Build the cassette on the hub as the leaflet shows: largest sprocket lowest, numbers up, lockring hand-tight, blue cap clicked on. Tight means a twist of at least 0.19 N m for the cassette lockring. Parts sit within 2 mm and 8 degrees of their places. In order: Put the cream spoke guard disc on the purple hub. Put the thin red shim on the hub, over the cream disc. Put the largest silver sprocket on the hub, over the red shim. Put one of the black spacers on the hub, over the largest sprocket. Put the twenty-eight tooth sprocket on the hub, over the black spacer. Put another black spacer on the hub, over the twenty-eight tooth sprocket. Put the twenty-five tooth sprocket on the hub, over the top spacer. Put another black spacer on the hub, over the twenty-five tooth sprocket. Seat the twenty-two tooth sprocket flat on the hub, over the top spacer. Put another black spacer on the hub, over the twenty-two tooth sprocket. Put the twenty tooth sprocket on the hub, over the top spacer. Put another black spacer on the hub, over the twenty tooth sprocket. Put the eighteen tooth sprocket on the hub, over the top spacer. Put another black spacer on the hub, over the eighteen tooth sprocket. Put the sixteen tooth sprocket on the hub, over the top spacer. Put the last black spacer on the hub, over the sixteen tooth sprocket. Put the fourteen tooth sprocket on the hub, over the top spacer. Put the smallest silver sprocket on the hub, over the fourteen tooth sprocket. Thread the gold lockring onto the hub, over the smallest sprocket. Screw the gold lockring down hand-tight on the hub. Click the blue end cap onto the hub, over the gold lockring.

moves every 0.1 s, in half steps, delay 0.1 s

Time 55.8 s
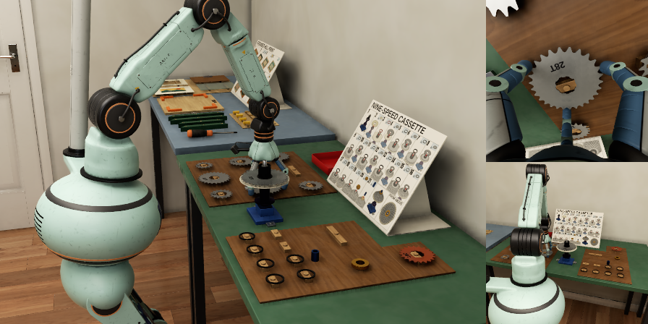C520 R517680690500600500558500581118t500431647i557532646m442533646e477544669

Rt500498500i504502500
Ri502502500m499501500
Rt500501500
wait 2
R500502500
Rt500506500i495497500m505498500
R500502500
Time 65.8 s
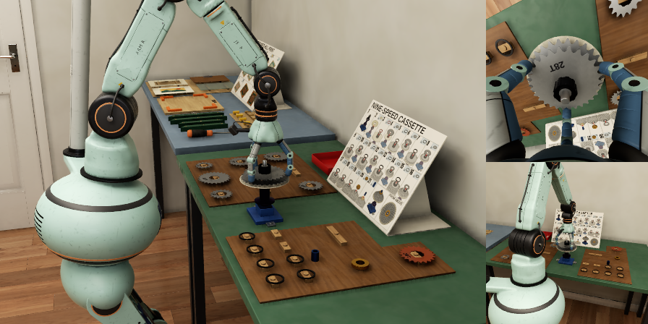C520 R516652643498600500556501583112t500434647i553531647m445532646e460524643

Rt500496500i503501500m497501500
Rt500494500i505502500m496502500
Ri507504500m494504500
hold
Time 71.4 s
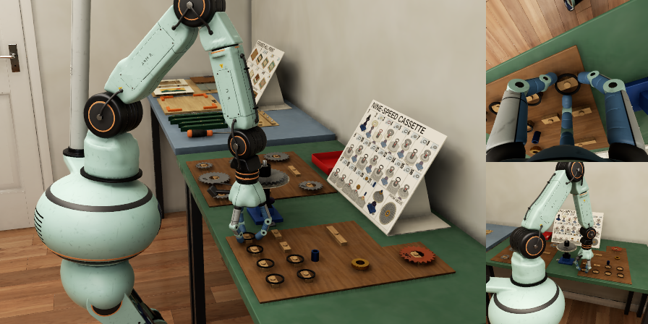C520 R503680603500600500561500579039t500474647i525514647m476514647e476537620

Ri493496497m504497498
hold
Rt500503499
Ri495497499
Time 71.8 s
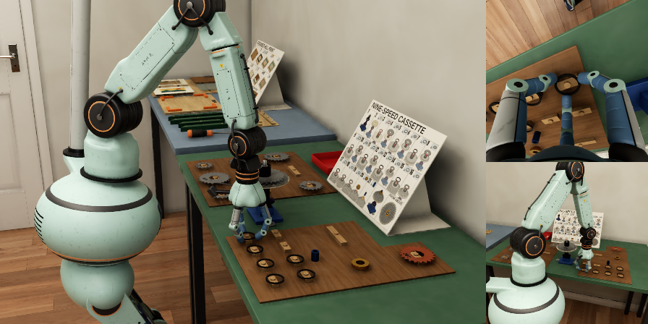C520 R503680603500600500561500579038t500474646i524514647m476514646e476537620

hold
R500498500
R500486500
R500472500501498498500
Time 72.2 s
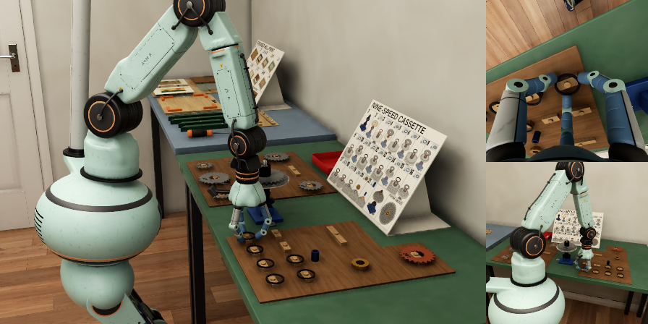C520 R503679603500600500561500579038t500474646i524514647m476514646e475536621

R500452503
R501434508500496500500
R507424526500494500500
R515418545500490500500
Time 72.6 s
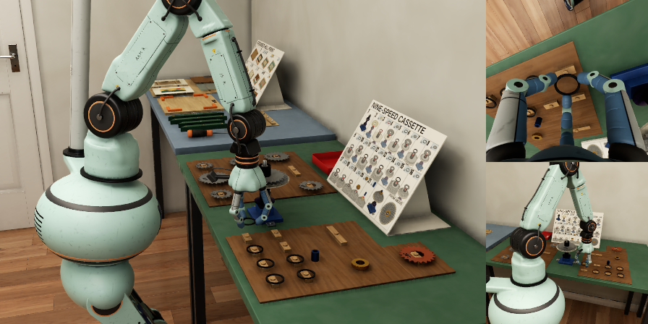C520 R504665605501600500558500581038t500473646i523514647m476514646e465528626

R518420558499488502500
R518422560500490503500
R520422562502490501500
R522424563503488500500
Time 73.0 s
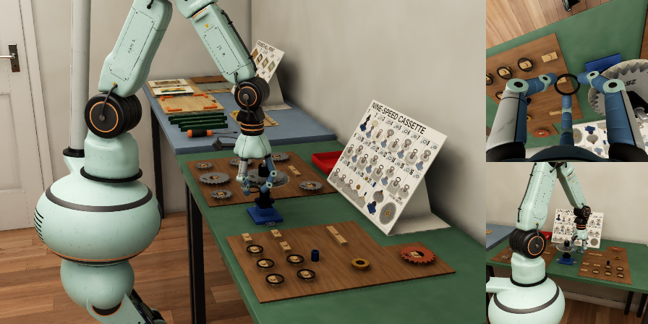C520 R508648618500600499552501586038t500473646i523514647m476514646e453521635

R521432567502488497500
R520442575502490491500
R518468578502490484500
R515494575503492480500
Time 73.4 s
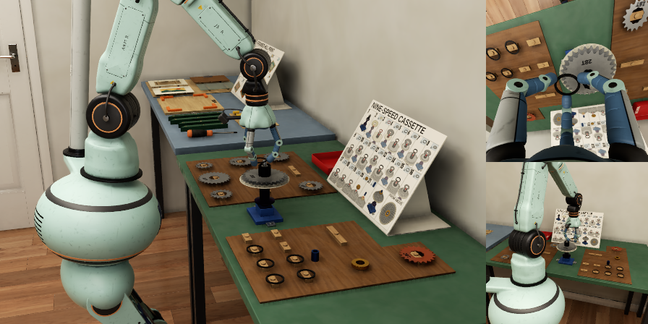C520 R513636634507600500544497590038t500473646i523514647m476514646e443517640

R511516554504496482500
R506530531503498490500
R503536512501498496500
R500534503i495497498m505499499
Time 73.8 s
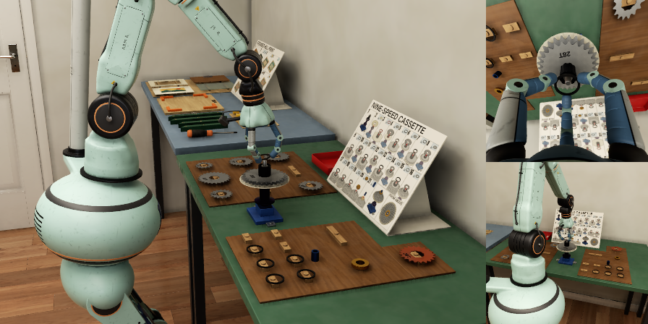C520 R515641642516599501541492591038t500473646i523514647m476514646e444518642

R500520500
hold
hold
hold
R500504500
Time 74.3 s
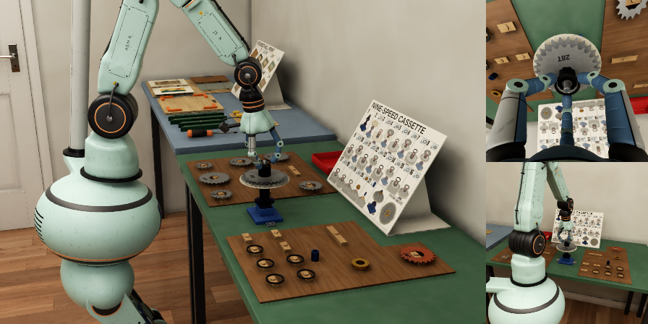C520 R515643642516599501541492591038t500474646i523514647m476514647e446518642

R500508500
R501508498
R503504500
R504502501
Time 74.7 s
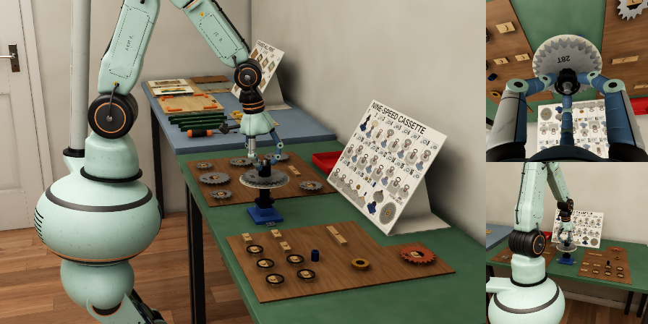C520 R515645642516599501541492591038t500474646i523514647m476514647e447519642

R504502501
R504502501
R504502501499500502500
R504502501499500507500m504497498
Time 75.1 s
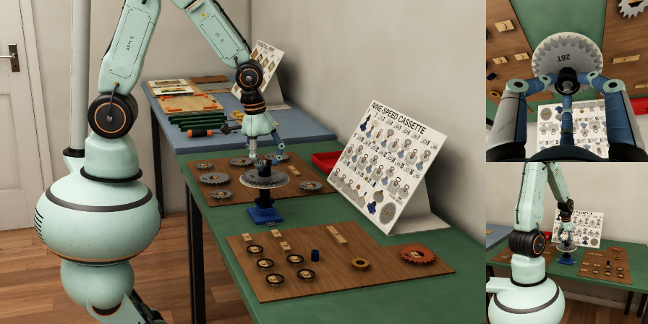C520 R516645642515599501541492591038t500473646i524513647m476514647e448519642

R504500501499500514500
R504500501498500522500
R503502500498500522500
hold
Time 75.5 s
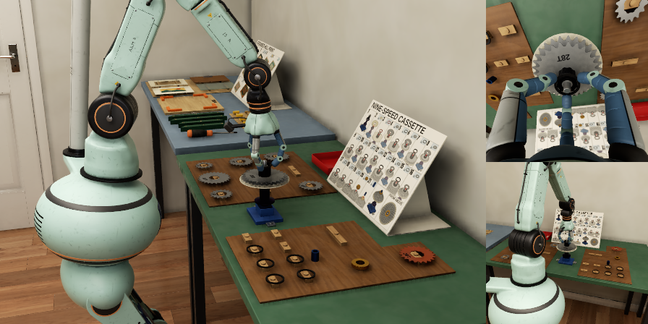C520 R516645642504600500542498591038t500473646i524513647m476513646e454521642

R500500500499500504500
R500500500
hold
R500502500
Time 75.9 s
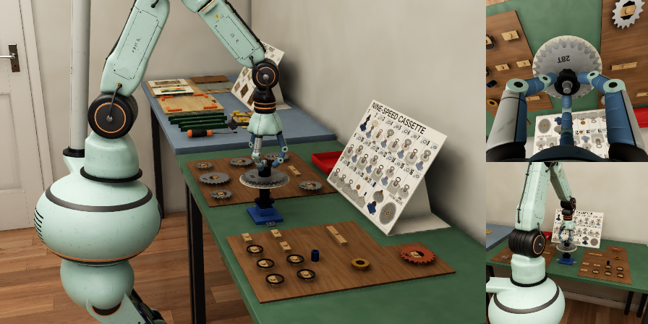C520 R516646642500600500542500591038t500473646i524513647m476513646e455522642

R500510500
R500520500
R500524500
R500524500t500502500i496498499m503499499
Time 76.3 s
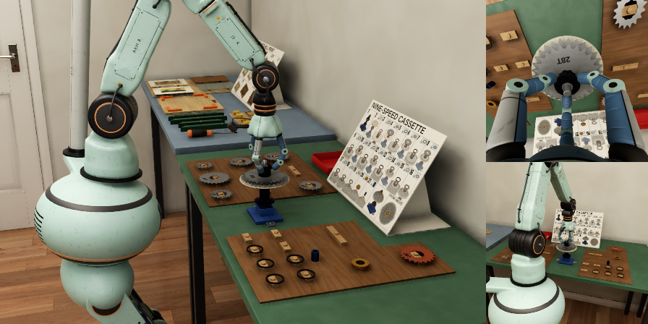C520 R516648642500600500542500591038t500473646i524513647m476513646e457523642

R500514500t500501500i499499500m501500500
R500504500t500499500i501501500m499501500
Rt500497500i503502500m497502500
Rt500495500i505503500m495503500
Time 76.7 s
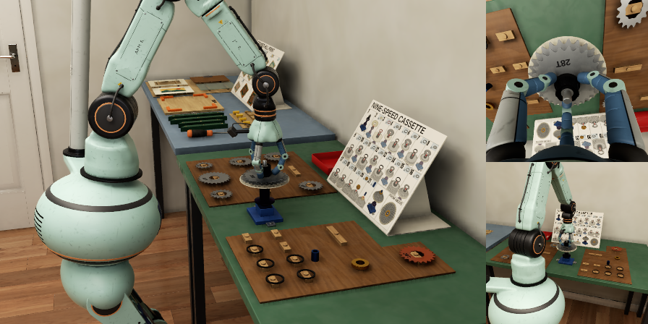C520 R516651642500600500542500591040t500472647i524514647m475514646e458524642

Rt500493500i507504500m494503500
Rt500493500i507504500m494504500
Rm495503501
Ri504502500m496503501
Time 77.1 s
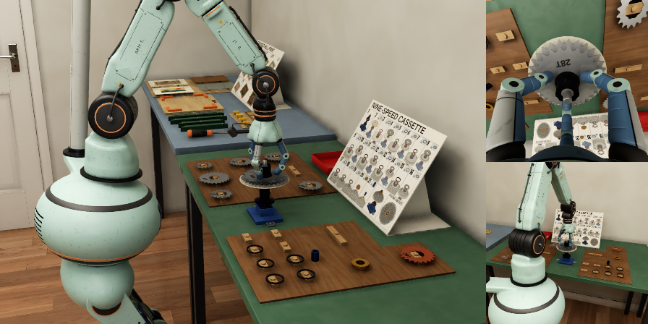C520 R516651642500600500542500591053t500465647i530517646m470517646e458524642

Ri502501500
Rt500504499i495498499m504498499
Ri494497499
hold
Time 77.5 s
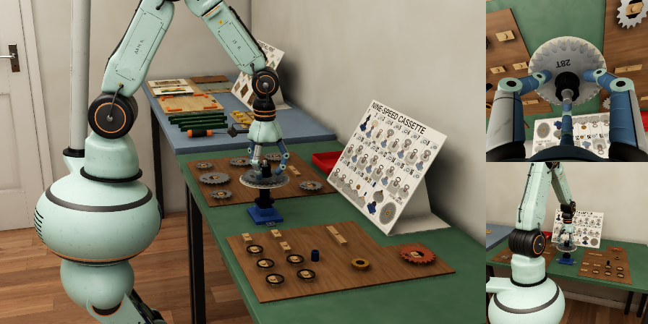C520 R516651642500600500542500591051t500466646i529517646m471517646e458524642

R500498500i498499500m502499500
R500484500t500493502i506503502m494503502
R500466500t500478502i520511502m481511502
R499440502t500469501i529516501m472516501
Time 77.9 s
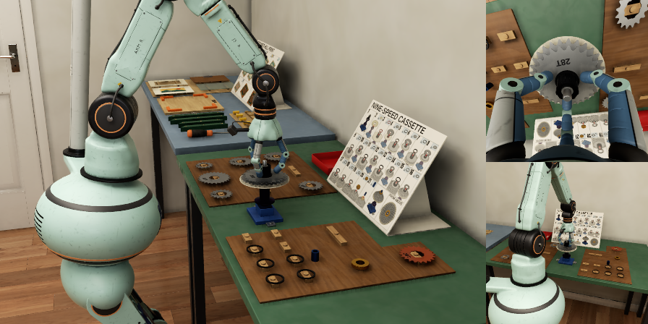C520 R516647642500600500542500591061t500460647i532519647m467519647e456522642

R494428511t500474499i525514499m476514499
R480444535500502500500
R466474560
R460500573
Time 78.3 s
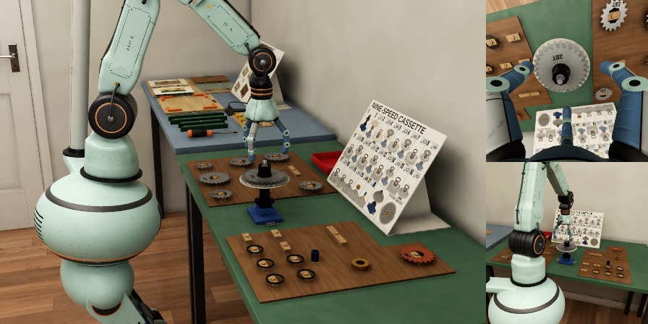C520 R512636649500600500543500590114t500435647i556532647m444532646e445518643

R459514575
R459528572502502501500
R458536569
R461540566
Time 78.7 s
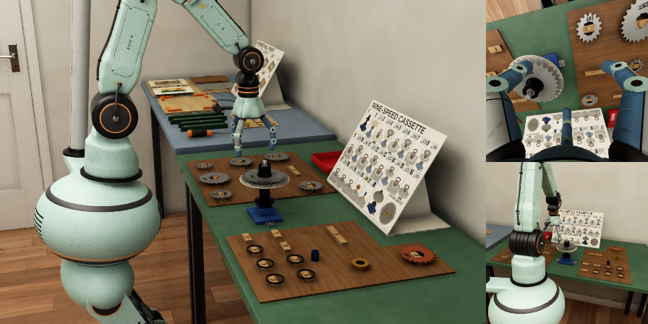C520 R503641665500600499544501590115t500435646i557533646m443533646e444518647

R462540567
R461540569
R461540569
R459540567
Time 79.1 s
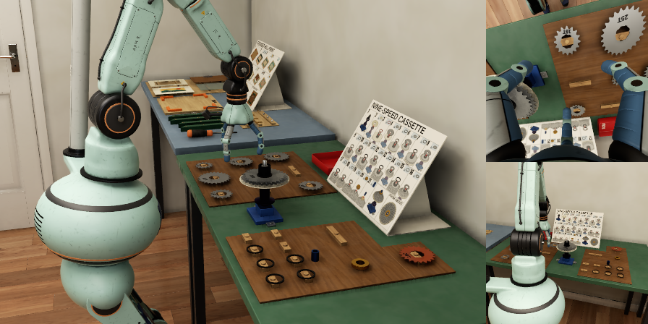C520 R495650680500600499544500590115t500435646i557533646m443533646e447520653

R461540566
R461540566
R461540569
R461540569
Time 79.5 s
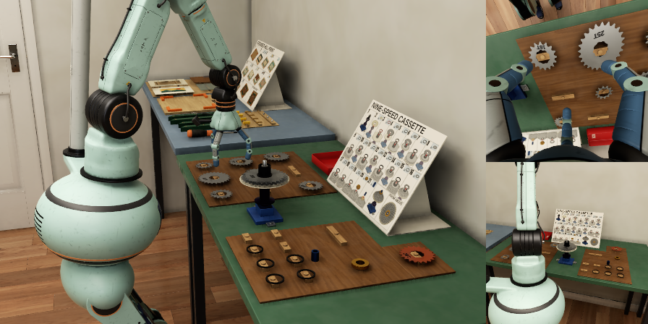C520 R486659695500600500544500590115t500435646i557533646m443533646e451524663

R462540567500502500500
R466546560
R470550550
R481546534
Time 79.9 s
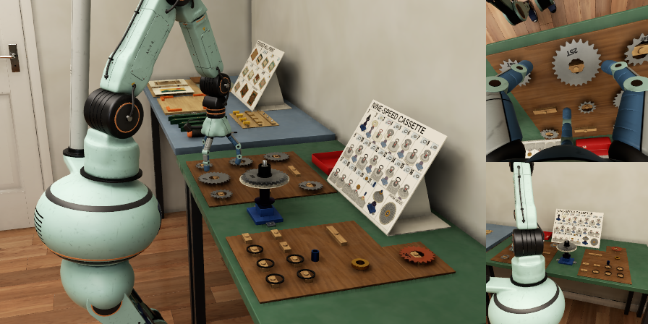C520 R478669708500600499544501590115t500435646i557533646m443533646e454530675

R492538514
R498522503
R500506500
hold
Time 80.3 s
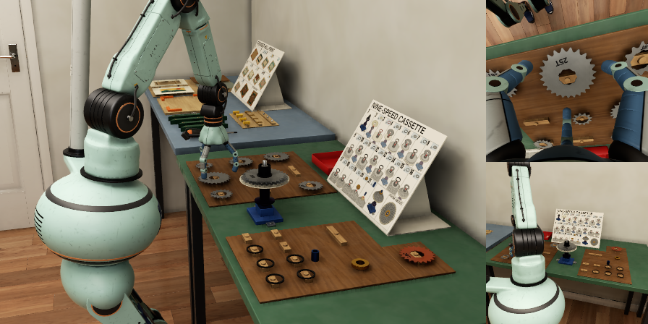C520 R477674710500600500544500590115t500435646i557533646m443533646e456534679

hold
R500514500
R499526502
R499530502
R500528500
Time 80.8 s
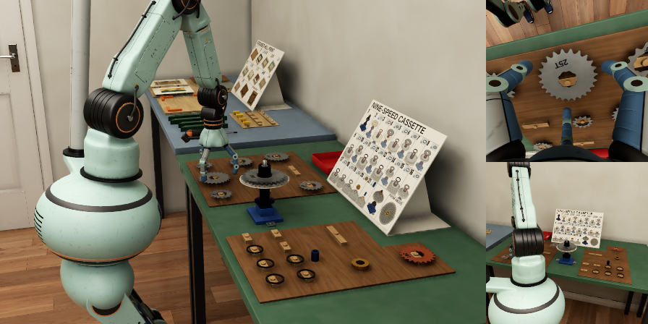C520 R477677710500600500544500590115t500435646i557533646m443533646e458536682

R500516500
R500506500
hold
Rt500507500i495497500m505497500
hold
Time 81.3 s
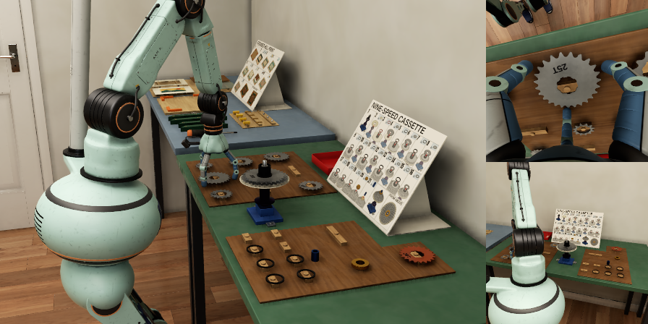C520 R477681710500600500544500590115t500435646i557533646m443533646e459538683

Ri495497500m505497500
Rt500502500i495497500m505497500
Ri495497500m505497500
Ri495497500m505497500
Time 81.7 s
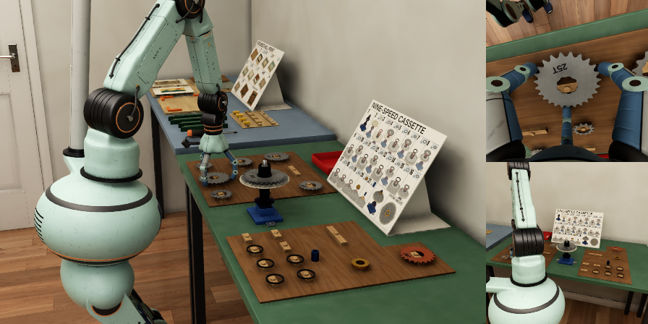C520 R477680710500600500544500590102t500441646i551529646m449529646e459538683

Rt500502500i499500500m501500500
Rt500501501i496498501m504498501
Rt500502501i495498501m505497501
Rt500503500i493497500m507496500
Ri494497500m506497500
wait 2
R500484500
R501466498
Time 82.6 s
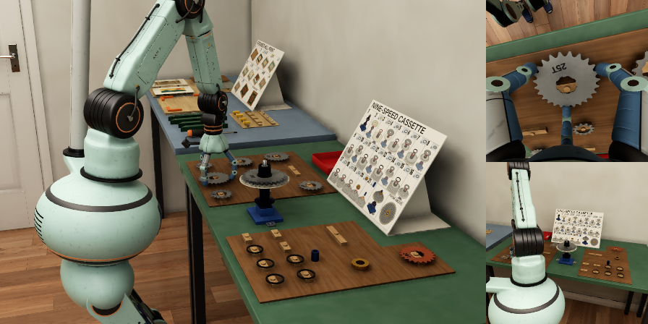C520 R477679711500600500544500590099t500441647i550528647m451528647e458537682

R502446494
R507432485500502500500
R522430459500504500500
R539440431500504500500
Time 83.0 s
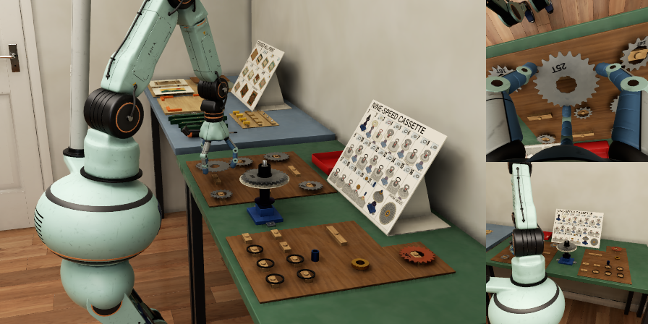C520 R479666706500600500546500589099t500441646i550528647m451528647e453528672

R549446419500504500500
R547450418499504502500
R549450419499504502500
R550450417500506500500
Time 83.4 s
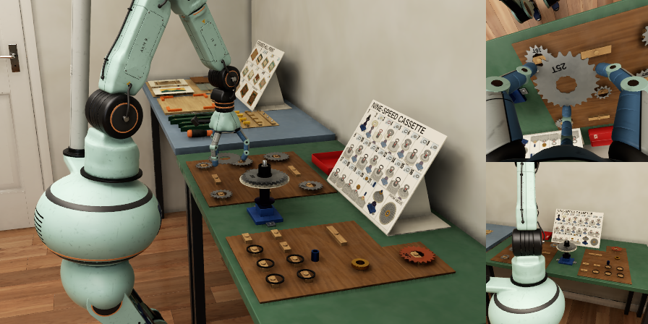C520 R490655688499600501548499588099t500441646i550528647m451528647e449522658

R550452417
R549452416498504499500
R550452414497504500500
R550452417497504500500i495496500
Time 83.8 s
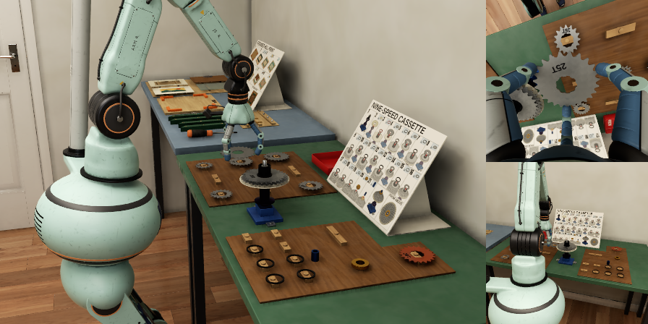C520 R500644670499600501551499586099t500441646i550528647m451528647e445519648

R551454416497504498500
R551460413497504495500
R547476415494506488500
R545494421492506481500
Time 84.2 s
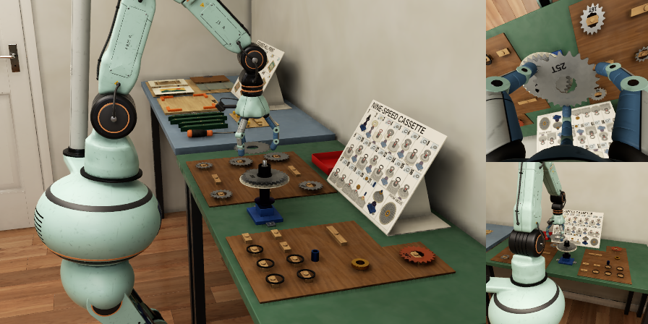C520 R511636651504600500554498584099t500441646i550527647m451528647e443517644

R532514444492504484500
R519530466496502489500
R510538485
R502536494497500498500
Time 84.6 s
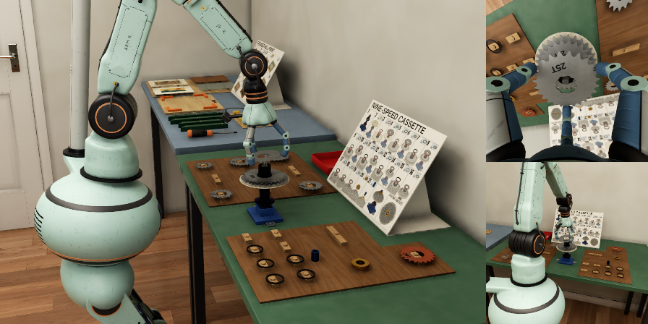C520 R515641643512599497555496583099t500441646i550527647m451528647e446518642

R500522500
Ri495498500m504497500
hold
hold
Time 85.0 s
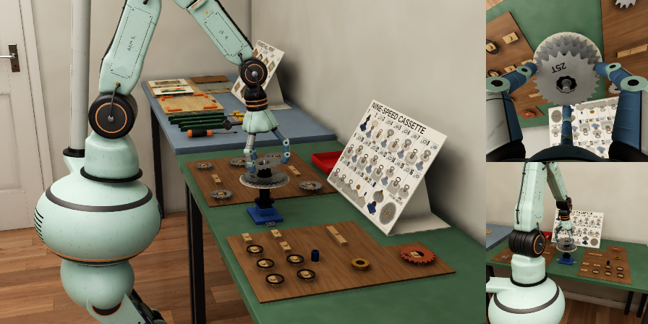C520 R516644643513599496555496583099t500441646i550527647m451527646e448519643

R500504500500502500500
R502506501
R502504501500498500500
R500502500
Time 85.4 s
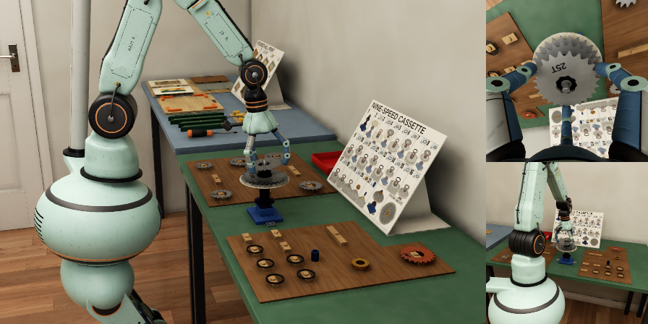C520 R516645643513599496555496583099t500441646i550528647m451527646e449519643

R500502500500502500500
R503500500500508500500
R503500500500504500500
R503500500499498502500
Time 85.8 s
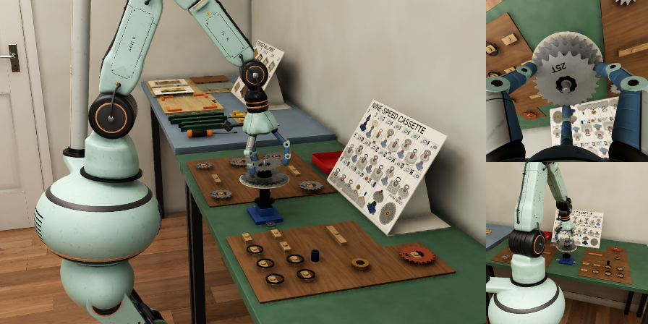C520 R516645643512599496558496582099t500441646i550528647m451527646e449520643

R504500498501496508500
R504502498504498514500
R503502500505500517500
R503502500505500517500
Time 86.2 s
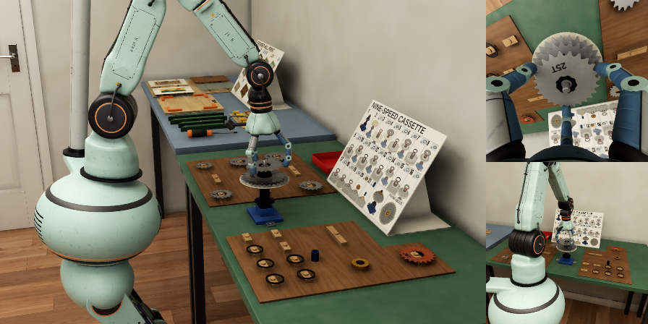C520 R516645643504600498556500583099t500441646i550528646m451527646e453521643

hold
R500500500500500503500
hold
hold
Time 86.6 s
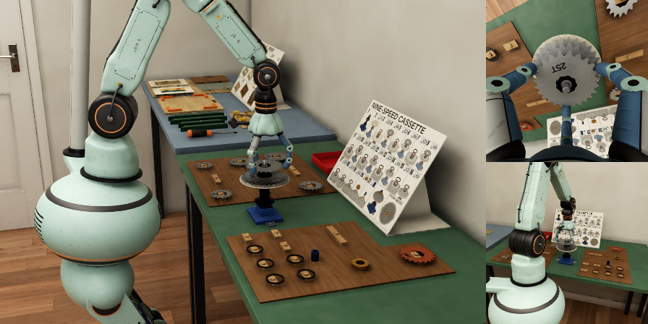C520 R516646643499600499556501583099t500441646i550528646m451527646e455522643

R500510500
R500518500
R500522500
R500520500t500503500i496498500m503498500
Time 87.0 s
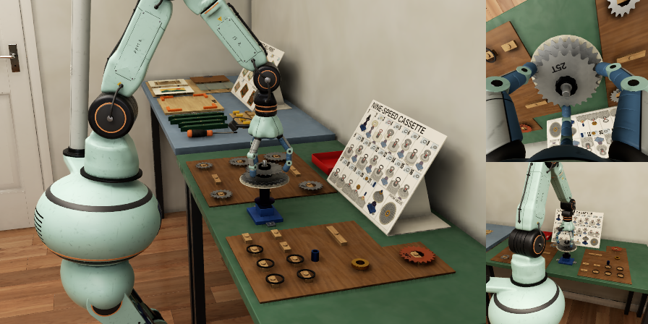C520 R516649643499600499556501583099t500441646i550528646m451527646e458523643

R500512500t500501500i499499500m501499500
Rt500499500i501501500m499501500
Rt500497500i503502500m497502500
Rt500495500i505503500m496503500
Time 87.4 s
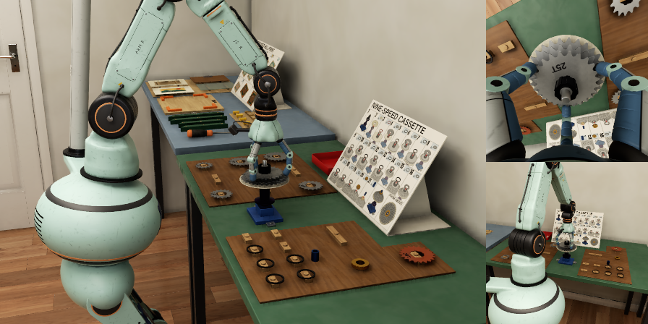C520 R516651643499600499556501583102t500440646i551528646m450528646e459524643

Rt500494500i506504500m493505500
Rt500496500m495504500
Ri502502500
hold
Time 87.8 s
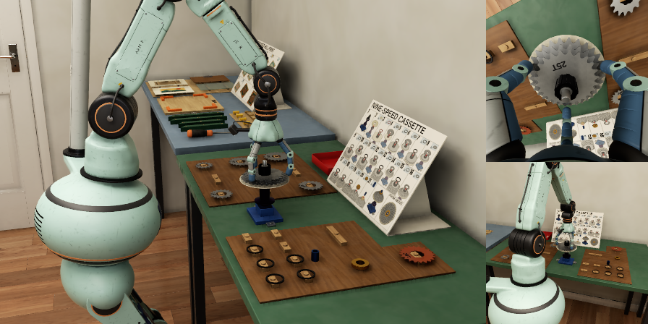C520 R516650643499600499556501583115t500434647i557532647m444532647e459524643

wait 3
R500484500
R498464499503500500500t500509500i495497500m505497500
R498440496t500515500i489494500m511494500
R499428489501500498500t500513500
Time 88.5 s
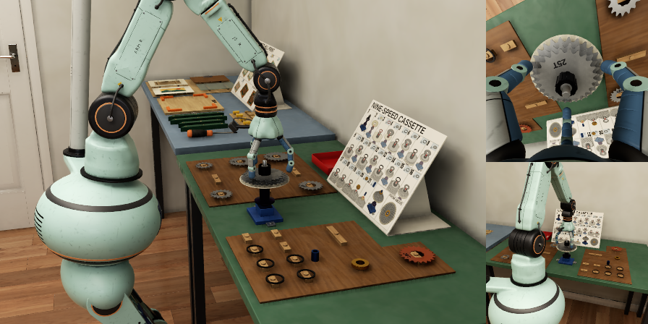C520 R516645643500600500557500582109t500438647i555531647m445531647e453521642

R496446466500502500500i489494500m511494500
R492474445500504500500i489494500m511494500
R491498434t500502500i489494500m510494500
R491510431500502500500t500505500i489494500m510494500
